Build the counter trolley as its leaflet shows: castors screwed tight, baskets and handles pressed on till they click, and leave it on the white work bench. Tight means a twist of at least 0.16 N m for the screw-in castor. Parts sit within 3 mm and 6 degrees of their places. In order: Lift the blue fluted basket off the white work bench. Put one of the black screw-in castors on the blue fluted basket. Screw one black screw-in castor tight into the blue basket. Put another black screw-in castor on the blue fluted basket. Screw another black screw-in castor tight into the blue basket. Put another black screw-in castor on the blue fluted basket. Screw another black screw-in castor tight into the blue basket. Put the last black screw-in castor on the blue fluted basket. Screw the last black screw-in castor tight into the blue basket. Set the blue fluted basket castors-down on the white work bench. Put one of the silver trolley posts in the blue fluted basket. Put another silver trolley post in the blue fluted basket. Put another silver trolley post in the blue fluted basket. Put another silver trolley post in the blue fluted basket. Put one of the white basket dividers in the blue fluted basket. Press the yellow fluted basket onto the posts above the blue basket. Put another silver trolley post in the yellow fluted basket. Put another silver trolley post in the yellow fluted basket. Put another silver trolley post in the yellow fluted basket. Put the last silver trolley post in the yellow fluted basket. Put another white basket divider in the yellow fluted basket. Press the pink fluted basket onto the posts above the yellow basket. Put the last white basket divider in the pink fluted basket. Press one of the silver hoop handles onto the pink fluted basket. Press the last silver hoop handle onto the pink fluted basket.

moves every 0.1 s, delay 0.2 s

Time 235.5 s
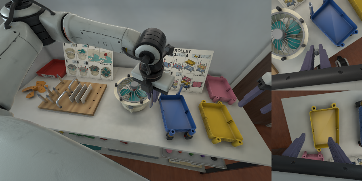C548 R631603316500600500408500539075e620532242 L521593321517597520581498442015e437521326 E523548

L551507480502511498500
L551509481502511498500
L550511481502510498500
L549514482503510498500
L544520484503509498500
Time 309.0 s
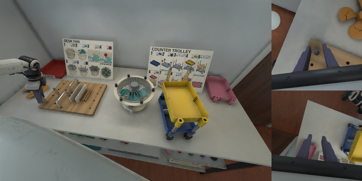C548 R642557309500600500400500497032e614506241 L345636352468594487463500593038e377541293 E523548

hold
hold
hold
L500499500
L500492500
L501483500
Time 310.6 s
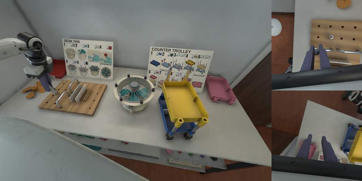C548 R642557309500600500400500497032e614506241 L376609352474596492497508600015e373536286 E523548

L550488490497518494500
L550489490497518494500
L549489489497518494500
L547489489498518495500
L546491489499519495500
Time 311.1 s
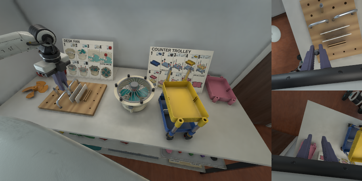C548 R642557309500600500400500497032e614506241 L404602347482598495532510594015e374536288 E523548

Re500501500 L546491490499519495500e508496513
L545491490499518495500
L545490490499518495500
L544492488499518496500
L544492489500518496500
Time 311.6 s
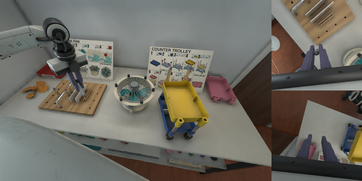C548 R642556309500600500400500497032e614506241 L430596341489599499564508577015e378535294 E523548

L544492489501519495500
L543491489501519496500
L543492489501518496500
L543492489501518496500e521495519
L543492489501518496500e523494519
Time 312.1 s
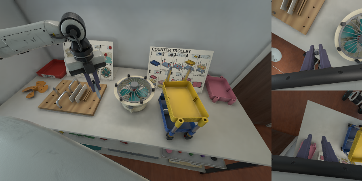C548 R642556309500600500400500497032e614506241 L454592335496600503587502549015e386534304 E523548

L543492488502518497500e524494519
L544492488502519497500e527494519
L544492489502519497500
L544493489503518497500
L544493488503518496500
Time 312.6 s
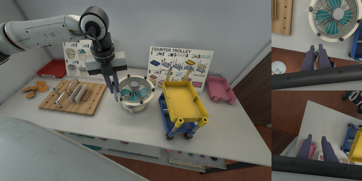C548 R642556309500600500400500497032e614506241 L478587328504600506599495516015e400530315 E523548

L545493488503518497500
L546493488504519497500
L546493488504519497500
L546493487504518497500e538493508
L548493487505518498500e541491506
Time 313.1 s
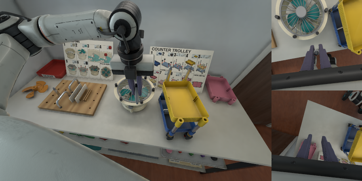C548 R642556309500600500400500497032e614506241 L503583322511599510597491479015e420528324 E523548

L548494486505518498500e543492503
L549495485505518498500
L551494486505518497500
L552495485506518498500
L553496484506517498500
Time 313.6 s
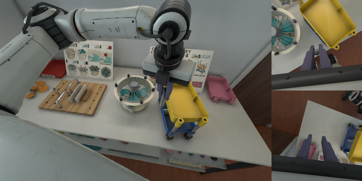C548 R642556309500600500400500497032e614506241 L530580314518597513584491447015e444524327 E523548

L553498483506517498500
L552499483506516498500
L550501483506515498500
L546503484505513498500
L533505489503509499500
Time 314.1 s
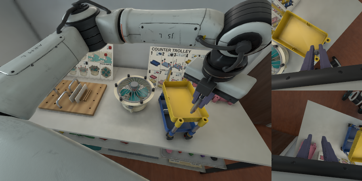C548 R642556309500600500400500497032e614506241 L559579305525595517562497422015e470522321 E523548

L519505494502505499500
L508503498
hold
L500500500
hold
